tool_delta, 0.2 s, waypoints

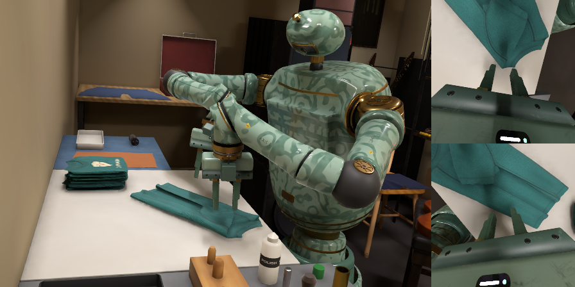R 3 363 1111, -10 99 -12, -99 -11 -5, 32. L 57 365 912, 6 99 9, 100 -7 5, 32. Base. Camera 443, 2 24 97, 100 -9 0

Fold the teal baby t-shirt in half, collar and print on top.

R512479501499500513500 L496501500500502514500
